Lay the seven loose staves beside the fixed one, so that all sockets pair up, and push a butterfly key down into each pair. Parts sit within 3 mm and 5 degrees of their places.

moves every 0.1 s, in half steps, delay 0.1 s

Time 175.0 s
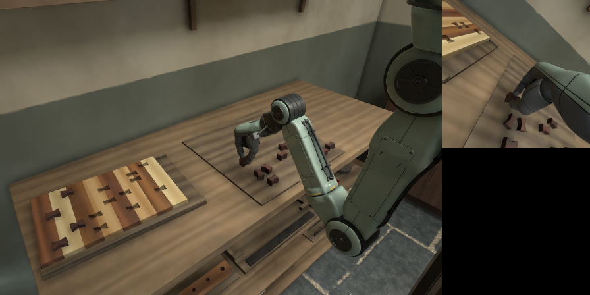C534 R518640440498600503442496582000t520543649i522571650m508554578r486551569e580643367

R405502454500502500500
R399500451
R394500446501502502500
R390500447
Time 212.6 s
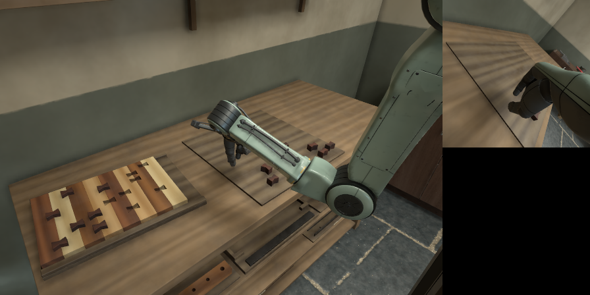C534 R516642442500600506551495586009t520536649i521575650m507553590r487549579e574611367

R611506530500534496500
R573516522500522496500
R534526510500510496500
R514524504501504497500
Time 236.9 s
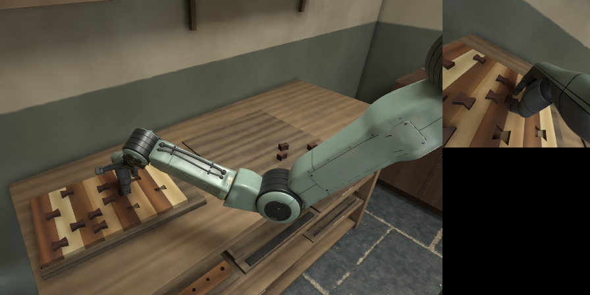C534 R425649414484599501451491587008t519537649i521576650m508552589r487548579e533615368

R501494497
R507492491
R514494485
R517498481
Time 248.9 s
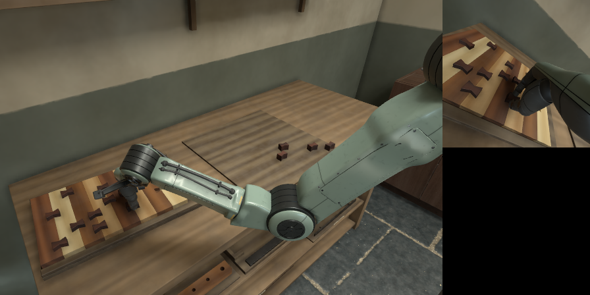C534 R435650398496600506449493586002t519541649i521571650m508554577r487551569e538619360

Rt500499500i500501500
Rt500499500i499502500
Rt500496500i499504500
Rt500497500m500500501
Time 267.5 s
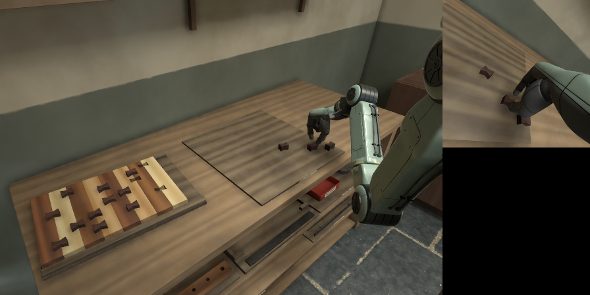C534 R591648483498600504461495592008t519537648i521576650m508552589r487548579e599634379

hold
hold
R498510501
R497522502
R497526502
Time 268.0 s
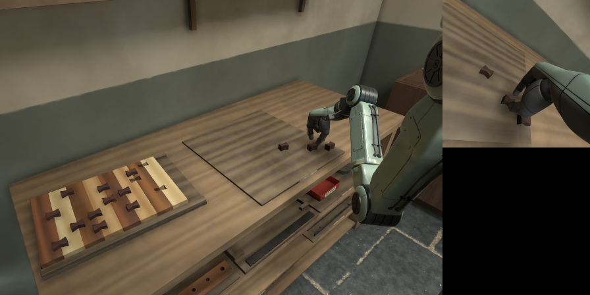C534 R591649483498600504461495592008t519537648i521576650m508552589r487548579e599634379

R498522501
R500516500
R500510500t500501500i500498500
Rt500504500i500495500
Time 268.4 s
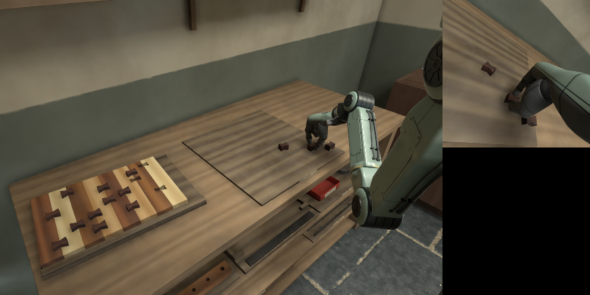C534 R590654483498600504461495592008t519537648i521576650m508552589r487548579e598634377

hold
Rt500504500i501494500
Rt500504500i501494500
Rt500501500i500498500
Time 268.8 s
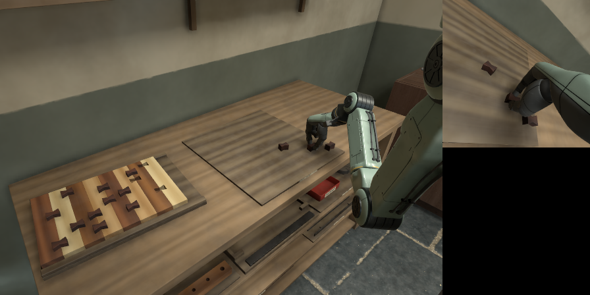C534 R590655483498600504461495592002t519540649i521571651m508552589r487548579e598634377

Rt501504499i501495498m500500499r500500499
Rt501506498i501494497m500499496r500500496
R500498500t500508498i501492498
R500486500t500508498m500500496r500500496
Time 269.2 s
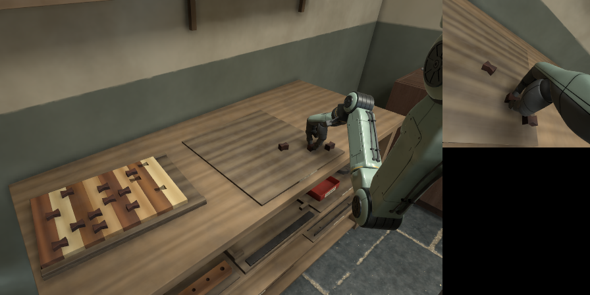C534 R590655483498600504461495592001t520541649i522569650m508552588r487548578e598634377

R500470500m500500496r500500497
R497452499m500500496r500500497
R486438496t501507498m500500496r500500497
R449448484
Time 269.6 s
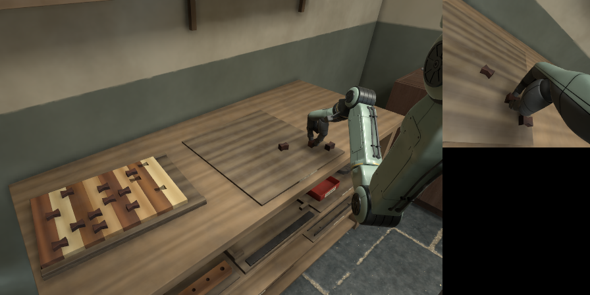C534 R590648483498600504461495592000t519541649i521569651m508552583r487548573e599634379

R408470470499498498500m500501497r500501498
R385488463
R380498462500498500500
R383500462501496502500m500501499r500502499
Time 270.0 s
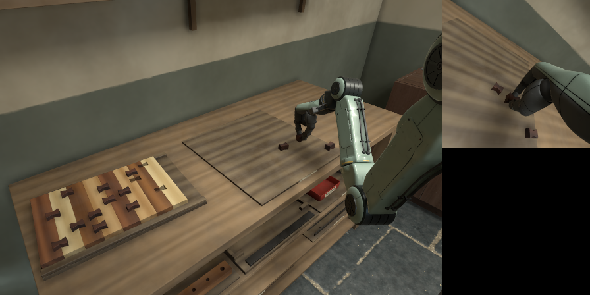C534 R572641477499600504460496592000t519541649i521569651m508553579r487549571e594634379

R384500461499496503500
R383500462498496501500
R381500463
R383500462501496502500
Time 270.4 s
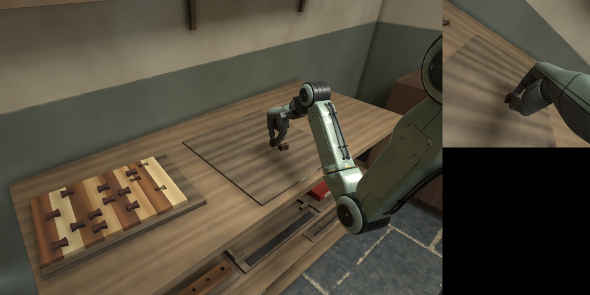C534 R546641469499600504458496591001t519541649i521569651m508554578r487551570e587634375

R384500461
R384500461499498503500
R383500462499496503500
R383500462
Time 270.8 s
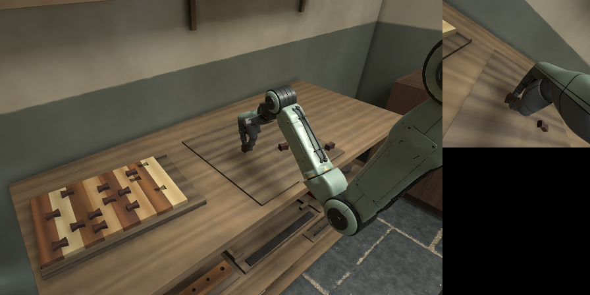C534 R520641460498600504456495590001t519541649i521569651m508554578r487551570e579633375

R383500462500496500500
R383500462
R383498462499498503500
R384498461499496503500
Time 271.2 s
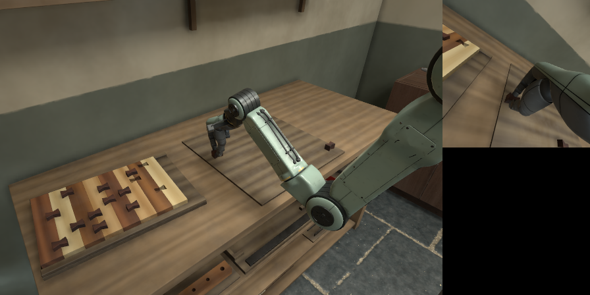C534 R493641452499600504454495589001t519541649i521569651m508554578r487551570e567630377

R385500463
R384500464501498502500
R383498462501496502500
R383498462
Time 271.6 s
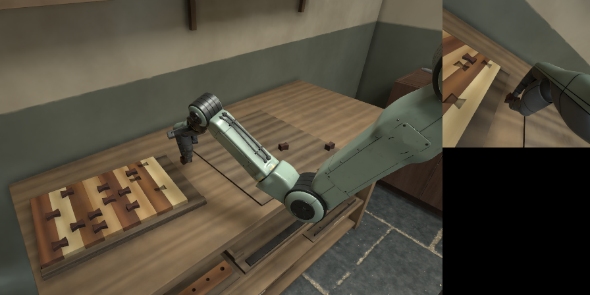C534 R467641443498600504453495588001t519541649i521569651m508554578r487551570e552624377

R384500464499498503500
R385500463499496503500
R395502467
R430510479501498502500
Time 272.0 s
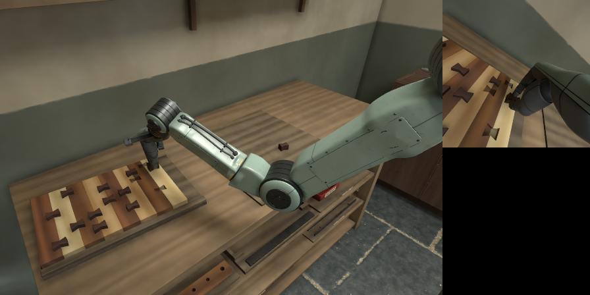C534 R440641434498600504450496587001t519541649i521569651m508554578r487551570e535614377

R467518491
R487518498
R490514499
R493510500
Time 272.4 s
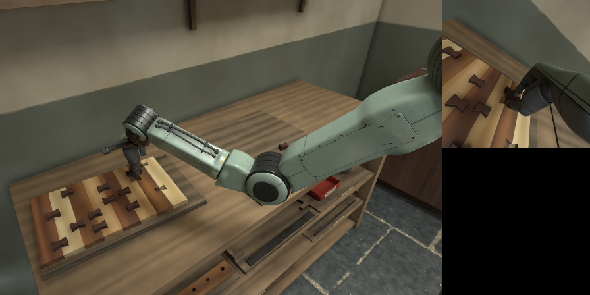C534 R430644431498600504450495586001t519541649i521569651m508554578r487551570e528609376

R497506499
R498502501
hold
R500500500
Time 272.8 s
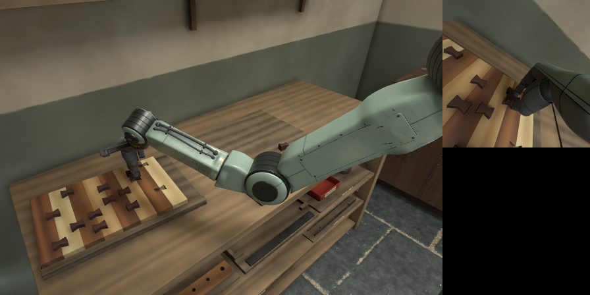C534 R428646431498600504450495586001t519541649i521569651m508554578r487551570e528608376

hold
hold
Rt502507498r499500499
hold
hold
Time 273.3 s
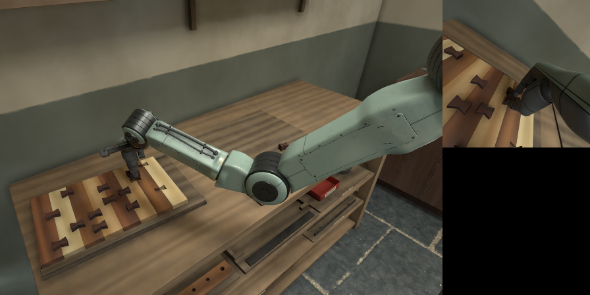C534 R428646431497600504450495586001t520541649i521569651m508554578r486551569e528608376

R502504499502500503500
R503508498504500507500
R503510498503500505500
R502508499
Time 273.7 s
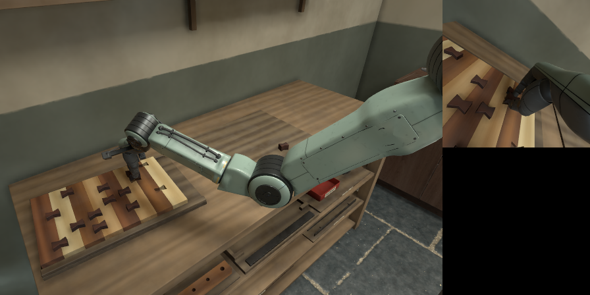C534 R429647430494600506450492586001t520541649i521569651m508554578r486551569e530610375

R500506500
R500508500
R500508500
R500508500
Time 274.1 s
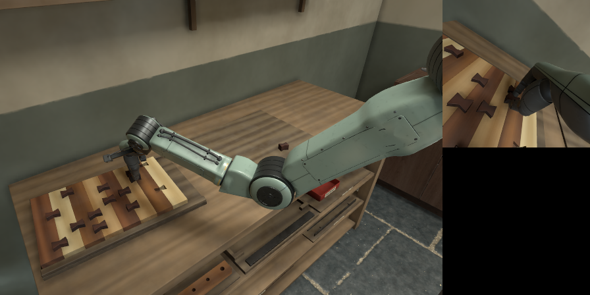C534 R429649430494600506450492586001t520541649i521569651m508554578r486551569e531611375

hold
R500502500
hold
hold
Rt501503500i501496499
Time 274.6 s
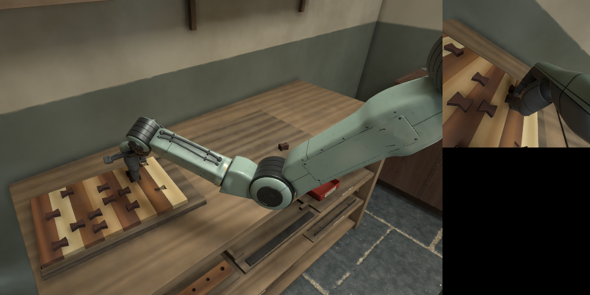C534 R428650430494600506450492586001t520541649i521569651m508554578r486551569e531611375

Rt500499500i500499500
Ri500501500
hold
Rt500500499i500501500
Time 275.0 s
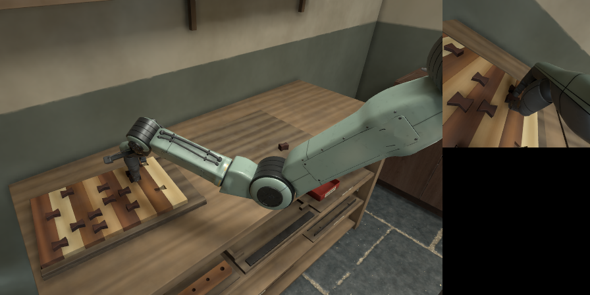C534 R428650430494600506450492586003t520540649i521570651m508554578r486551569e531611375

Rt500499500i500502500
Rt500495500i499506500m500500501r500500501
Rt500495500i499507499m500500502r500498505
Ri499504499m500497505r501498507
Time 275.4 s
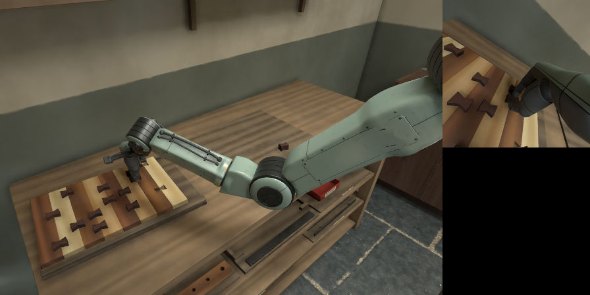C534 R429650430494600506450492586005t520538649i521572651m508554578r486551569e531611375

Rt500499500m500498506r501498508
Rt500502500m500500504
Rt500502500m500500503r500500504
Rm500500503
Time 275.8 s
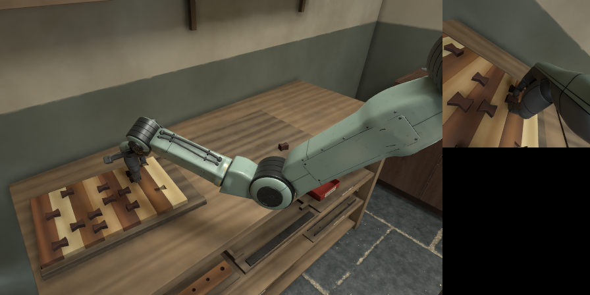C534 R428650430494600506450492586010t520535648i521577650m508551584r487548577e531611375

Rm499500503
Ri500499500m499500503
R500496500m500501502
R500490500m500501502
R504486495
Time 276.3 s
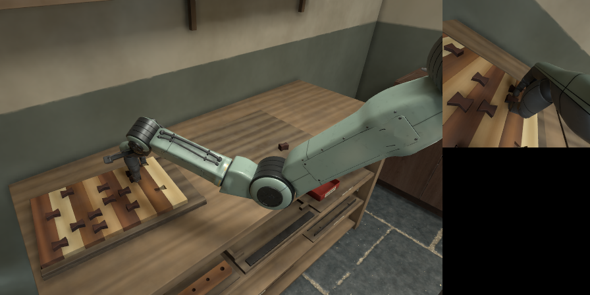C534 R429649430494600506450492586008t520537648i521576650m508552588r487549579e531611375

R511490487
R515496482
R517502481
R511506484500500500500
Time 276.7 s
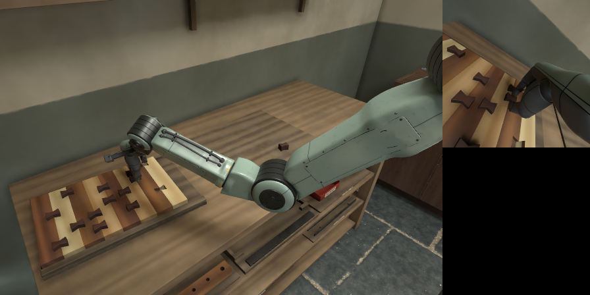C534 R430647428494600506450491586008t520537648i521576650m508553589r487549579e532613374

R505508492
R502508499
hold
hold
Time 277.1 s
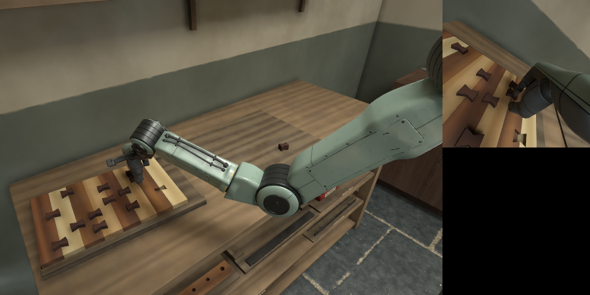C534 R432648426494600507450491586008t520537648i521575650m508553589r487549579e534614372

R500494500
R503482501
R518468508
R542464520500502500500
